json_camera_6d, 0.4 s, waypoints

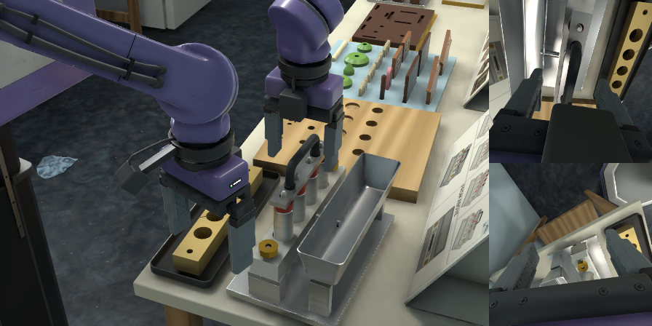R -41 91 801, 3 82 57, -73 -37 57, 94. L 83 -15 960, 3 82 57, -88 -24 40, 76. Base. Camera 724, -3 -82 -57
{"right": {"position": [-0.041, 0.091, 0.801], "rotation": [-0.682, 0.434, -0.589, -0.731, -0.370, 0.573], "gripper": 0.094}, "left": {"position": [0.083, -0.015, 0.960], "rotation": [-0.466, 0.515, -0.719, -0.884, -0.245, 0.398], "gripper": 0.076}, "base": [0.000, 0.000, 0.000]}

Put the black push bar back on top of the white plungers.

{"right": {"position": [-0.041, 0.091, 0.801], "rotation": [-0.682, 0.434, -0.589, -0.731, -0.371, 0.573], "gripper": 0.094}, "left": {"position": [0.073, -0.061, 0.942], "rotation": [-0.466, 0.515, -0.719, -0.884, -0.245, 0.398], "gripper": 0.094}, "base": [0.000, 0.000, 0.000]}
